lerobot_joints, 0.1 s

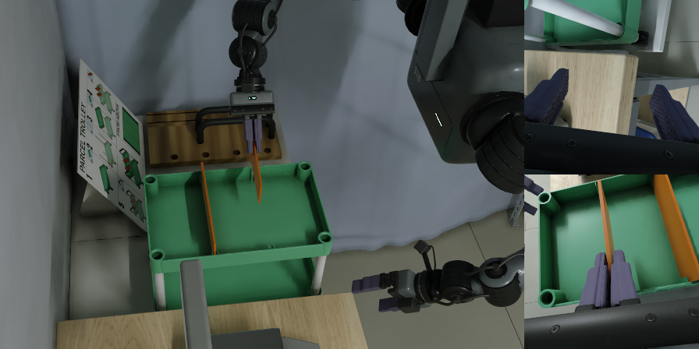R joints 87 61 -104 121 -36 13 -119, 410 -106 372, 2 71 -70, 100 -3 0, 7. L joints -65 -1 11 131 -33 -16 99, 191 190 186, 66 -36 -66, -69 8 -72, 94. Torso joints 588. Base. Camera 647 996 1519, -16 -66 -74, -98 17 6
{"right_j1.pos": 86.7, "right_j2.pos": 60.8, "right_j3.pos": -104.4, "right_j4.pos": 120.6, "right_j5.pos": -36.1, "right_j6.pos": 13.0, "right_j7.pos": -118.7, "right_grip.pos": 8, "left_j1.pos": -64.6, "left_j2.pos": -0.9, "left_j3.pos": 11.4, "left_j4.pos": 130.6, "left_j5.pos": -33.4, "left_j6.pos": -16.5, "left_j7.pos": 99.2, "left_grip.pos": 100, "t1.pos": 587.7, "forward.pos": 0.0, "left.pos": 0.0, "turn_left.pos": 0.0}

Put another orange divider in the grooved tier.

{"right_j1.pos": 84.9, "right_j2.pos": 53.2, "right_j3.pos": -102.8, "right_j4.pos": 120.3, "right_j5.pos": -35.2, "right_j6.pos": 8.3, "right_j7.pos": -114.7, "right_grip.pos": 0, "left_j1.pos": -64.6, "left_j2.pos": -0.9, "left_j3.pos": 11.4, "left_j4.pos": 130.6, "left_j5.pos": -33.4, "left_j6.pos": -16.5, "left_j7.pos": 99.3, "left_grip.pos": 100, "t1.pos": 587.8, "forward.pos": -0.1, "left.pos": 0.1, "turn_left.pos": 0.0}
